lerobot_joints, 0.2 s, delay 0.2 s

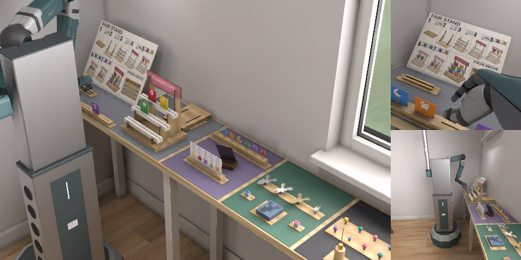R joints 67 70 132 -73 34, 246 -359 910, 43 -15 -89, -7 -99 14, 9, tips 15 29 125, 16 64 125, 6 44 74. Torso joints 850. Base. Camera -1877 897 2245, 62 -57 -54, -68 -73 -1
{"j1.pos": 67.1, "j2.pos": 69.6, "j3.pos": 132.3, "j4.pos": -73.1, "j5.pos": 34.1, "grip.pos": 10, "thumb_x.pos": 15.4, "thumb_y.pos": 29.5, "thumb_z.pos": 124.8, "index_x.pos": 15.6, "index_y.pos": 64.1, "index_z.pos": 125.4, "middle_x.pos": 6.3, "middle_y.pos": 43.7, "middle_z.pos": 74.1, "t1.pos": 849.8, "forward.pos": 0.0, "left.pos": 0.0, "turn_left.pos": 0.0}

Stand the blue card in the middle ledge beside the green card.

{"j1.pos": 67.2, "j2.pos": 69.6, "j3.pos": 132.5, "j4.pos": -73.3, "j5.pos": 34.1, "grip.pos": 10, "thumb_x.pos": 15.6, "thumb_y.pos": 29.4, "thumb_z.pos": 124.8, "index_x.pos": 15.5, "index_y.pos": 63.9, "index_z.pos": 125.4, "middle_x.pos": 6.3, "middle_y.pos": 43.8, "middle_z.pos": 74.3, "t1.pos": 849.8, "forward.pos": 96.7, "left.pos": 0.0, "turn_left.pos": 0.0}
